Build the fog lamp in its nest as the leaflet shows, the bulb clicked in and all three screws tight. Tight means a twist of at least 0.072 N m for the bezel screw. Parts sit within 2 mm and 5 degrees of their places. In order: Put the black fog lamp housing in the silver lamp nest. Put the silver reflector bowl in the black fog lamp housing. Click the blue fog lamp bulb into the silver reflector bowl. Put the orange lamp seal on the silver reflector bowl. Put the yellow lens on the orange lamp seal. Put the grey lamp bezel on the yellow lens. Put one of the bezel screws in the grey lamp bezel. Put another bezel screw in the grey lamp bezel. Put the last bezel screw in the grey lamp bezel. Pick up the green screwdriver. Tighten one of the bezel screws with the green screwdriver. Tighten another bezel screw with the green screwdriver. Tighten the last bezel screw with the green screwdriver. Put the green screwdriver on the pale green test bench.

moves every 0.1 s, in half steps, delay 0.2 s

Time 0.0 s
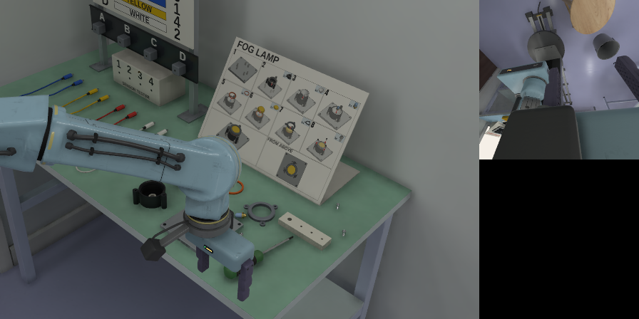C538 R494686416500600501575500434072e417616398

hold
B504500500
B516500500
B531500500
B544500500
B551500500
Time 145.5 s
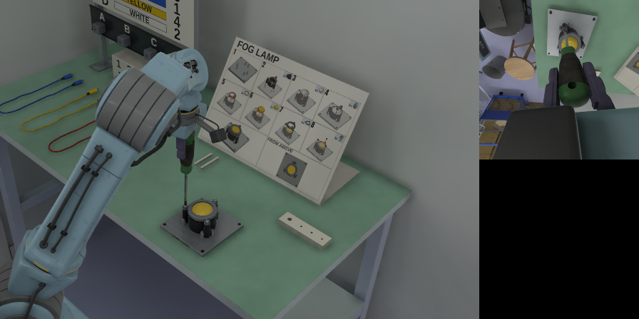C538 R476704514499600502546499589031e468627436

R489504513500606500500
R493504514500606500500
R498502517499604502500
R503504517499604502500
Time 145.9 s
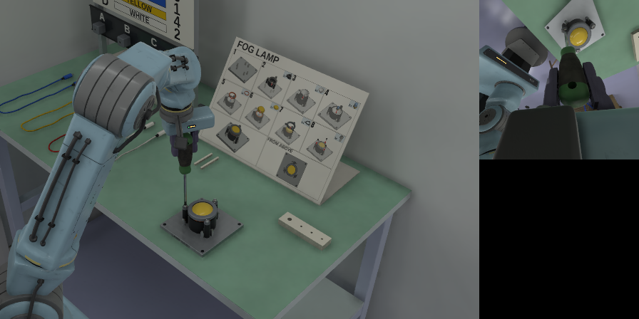C538 R474704516501600502596499529031e460623440

R503504517500604500500
R504504515501606498500e489500519
R509504513500604500500
R513504511502604501500
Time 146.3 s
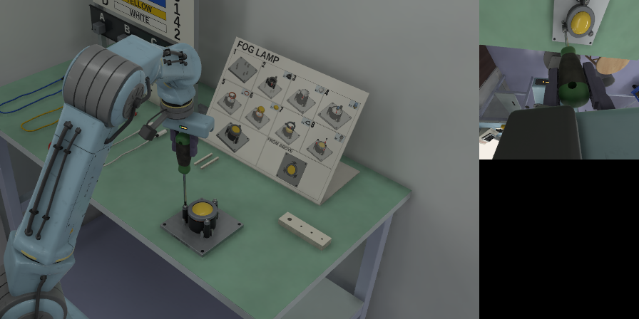C538 R474704519501600501588499453031e455622445

R513504511500606500500
R513504506501608498500
R513504504501610498500
R517504502500610500500
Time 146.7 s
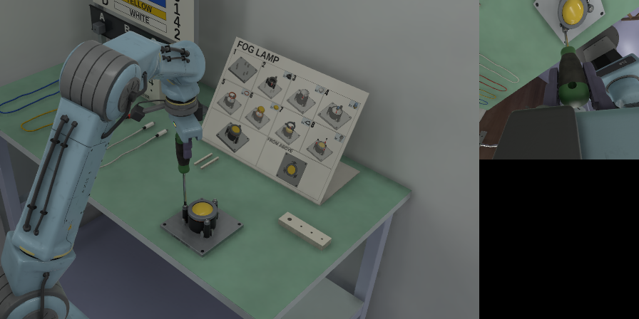C538 R476704522502600500528499404031e453623450

R516504499500612500500e497502510
R513504491503612499500
R512504488503608499500
R512504490500608500500
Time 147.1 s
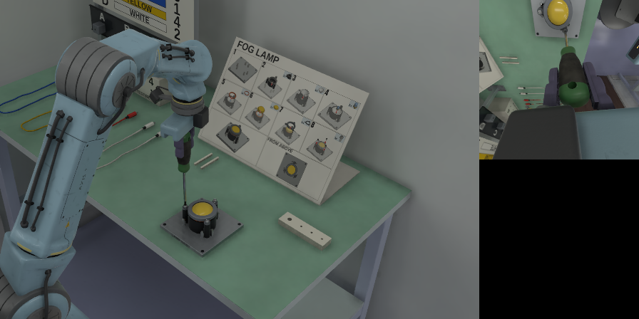C538 R480704521501600498447499415031e451623452

R508504488500612500500
R504504487500610500500
R503504486500604500500
R500504491500572500500
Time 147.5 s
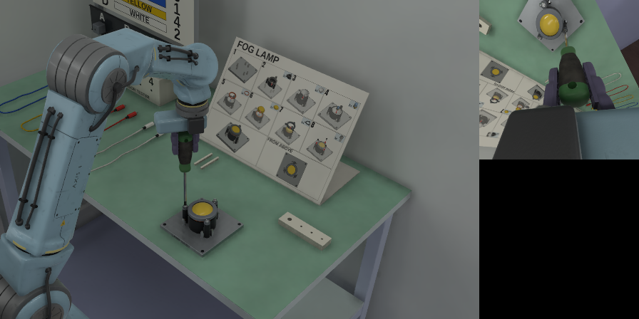C538 R482704519500600499402500482031e447622453

R495504496501530498500
hold
R500504500
hold
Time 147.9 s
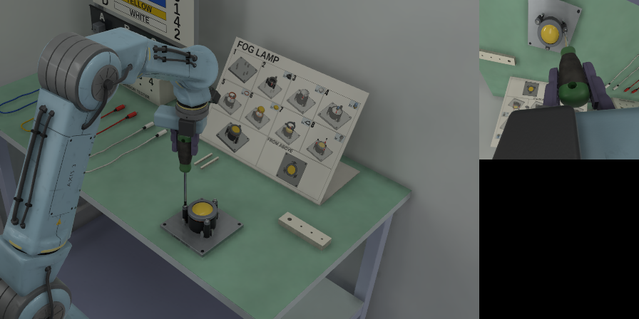C538 R482704517500600499403500524031e445621453

R503500504499496502500
R499492502500488500500
R499490506500458500500e510500494
R498492513500420500500
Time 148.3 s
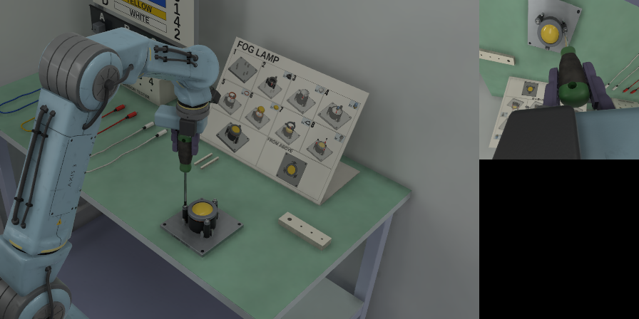C538 R482704517499600498402500521031e445621453

R501498516499400502500
R495498515499394502500
R492498512500392500500
R488500510500392500500
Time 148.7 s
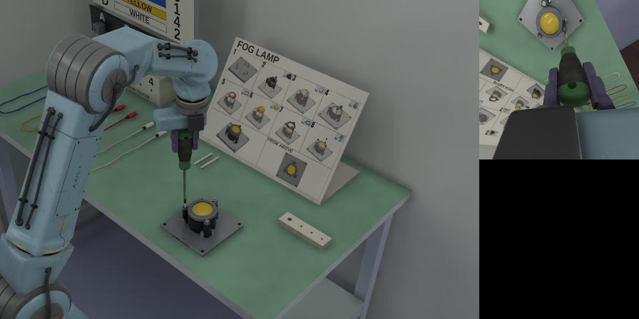C538 R481702520500600498408499461031e447622453

R488500507500392500500
R488500505499394502500e514502489
R488500503499392502500e515502487
R483500498500394500500e511500486
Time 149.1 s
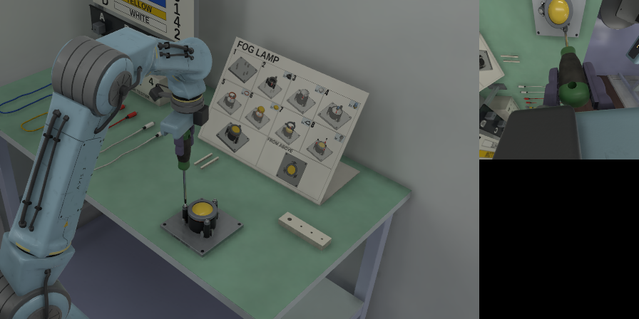C538 R479702522502600499466500406031e449622452

R484498497500394500500
R487498491500396500500
R487500489500398500500
R490500488500398500500
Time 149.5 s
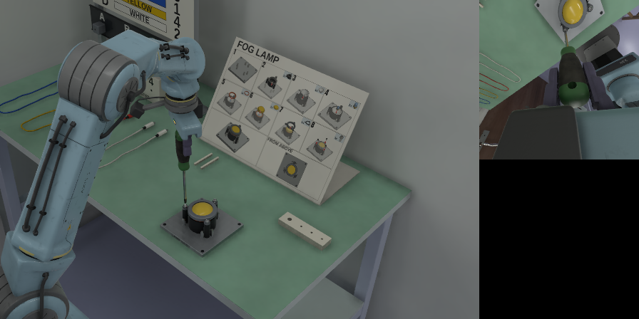C538 R476702521502600500545500411031e452623449

R493500488500400500500
R495500487500398500500e517500479
R499498484500396500500
R502500483500398500500
